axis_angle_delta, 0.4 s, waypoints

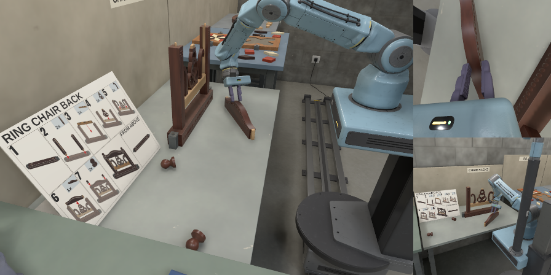R 558 -19 91, -29 49 -82, 86 51 0, 20. Base. Camera 386 1045 573, 22 -82 -53, -96 -27 1

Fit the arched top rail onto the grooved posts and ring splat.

position: -0.1 0.2 -0.4; rotation: -0.13 -0.24 -0.96 0.2; gripper: 4.7
base: 0.0 0.0 0.0
